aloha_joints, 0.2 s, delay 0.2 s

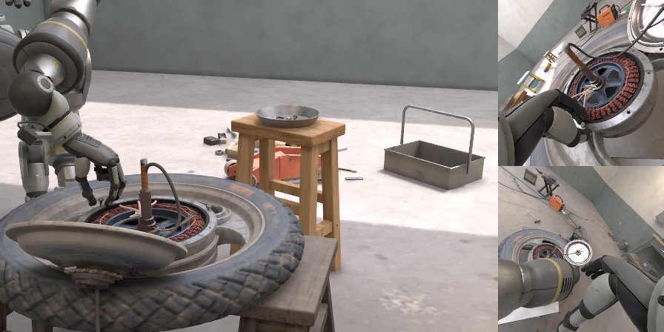R joints 30 -1 -66 135 -52 -98 40, 427 64 646, 0 0 -100, 100 0 0, 81, tips 13 -10 103, 18 89 104, 3 90 105, -11 90 102, -24 88 86. L joints 54 3 -35 65 -33 -76 110, 600 131 329, 0 0 -100, -43 -90 0, 14, tips 13 -26 105, 20 -52 105, 6 -53 105, -8 -35 54, -18 -34 48. Torso joints 22. Camera 1586 -136 713, -83 46 -31, 49 87 0
[0.951, 0.052, -0.619, 1.139, -0.580, -1.327, 1.929, 0.17, 0.013, -0.026, 0.105, 0.020, -0.052, 0.105, 0.006, -0.053, 0.105, -0.008, -0.035, 0.054, -0.018, -0.034, 0.048, 0.517, -0.015, -1.146, 2.357, -0.902, -1.703, 0.693, 1.00, 0.013, -0.010, 0.103, 0.018, 0.089, 0.104, 0.003, 0.090, 0.105, -0.011, 0.090, 0.102, -0.024, 0.088, 0.086, 0.022]

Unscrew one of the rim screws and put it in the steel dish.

[0.922, 0.360, -0.858, 1.351, -0.442, -0.888, 1.444, 0.17, 0.013, -0.026, 0.105, 0.020, -0.052, 0.105, 0.006, -0.053, 0.105, -0.008, -0.034, 0.055, -0.018, -0.034, 0.049, 0.518, -0.016, -1.147, 2.358, -0.902, -1.703, 0.692, 1.00, 0.013, -0.010, 0.103, 0.018, 0.089, 0.104, 0.003, 0.090, 0.105, -0.011, 0.090, 0.102, -0.024, 0.088, 0.086, 0.022]
